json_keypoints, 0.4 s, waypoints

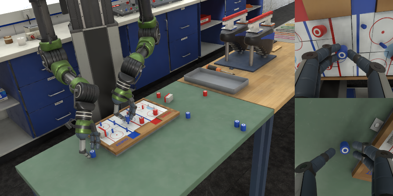R 461 -148 34, -6 4 -100, -82 56 7, 35, tips 0 -26 145, 12 26 147, -12 26 147. L 311 34 56, -3 5 -100, 27 -96 -6, 10, tips 0 14 145, 12 -14 146, -12 -13 146. Base. Camera 1386 -126 693, -86 21 -46, 29 95 -10
{"right": {"points": [467.6, -152.8, 153.5, 483.4, -163.6, 31.9, 437.9, -132.5, 35.7], "thumb": [0.0, -26.5, 145.2], "index": [11.5, 25.6, 146.8], "middle": [-11.5, 26.1, 147.0]}, "left": {"points": [315.5, 27.4, 175.8, 315.4, 19.1, 55.1, 307.3, 48.2, 56.9], "thumb": [0.0, 13.5, 144.9], "index": [11.5, -14.4, 146.4], "middle": [-11.5, -13.3, 146.5]}, "base": [0.0, 0.0, 0.000]}

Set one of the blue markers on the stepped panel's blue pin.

{"right": {"points": [467.3, -152.8, 144.5, 483.2, -163.7, 22.9, 437.8, -132.6, 26.7], "thumb": [0.0, -26.6, 145.2], "index": [11.5, 25.2, 146.7], "middle": [-11.5, 26.2, 147.0]}, "left": {"points": [315.4, 27.3, 164.9, 314.1, 23.9, 44.5, 308.7, 43.2, 45.7], "thumb": [0.0, 1.7, 140.0], "index": [11.5, -3.7, 142.6], "middle": [-11.5, -3.5, 142.7]}}
